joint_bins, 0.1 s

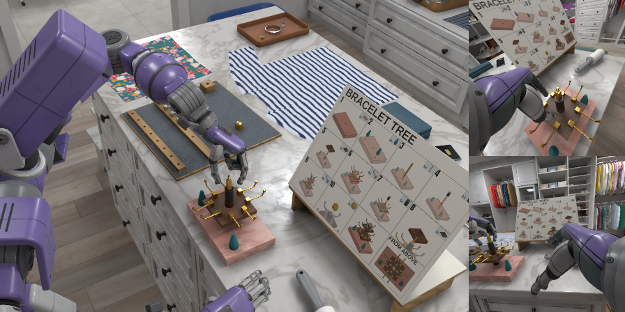R joints 19 64 9 120 -77 34 -173, 474 -220 1041, 20 74 -64, 91 11 41, 96, tips 15 -12 123, 21 106 124, 4 106 125, -13 107 122. L joints 131 57 -103 117 77 -49 64, 512 102 1044, -7 -35 -93, -98 19 1, 24, tips 15 -20 125, 15 -74 125, 6 -44 74, -10 -40 66. Torso joints 429. Base. Camera 388 -826 1904, 11 76 -64, 99 -15 0

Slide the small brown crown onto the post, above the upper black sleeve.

128 128 128 128 128 128 127 255 128 128 128 128 128 128 128 128 128 128 128 128 128 137 127 123 136 128 106 63 128 128 128 128 128 128 128 128 128 128 128 128 129 128 128 128
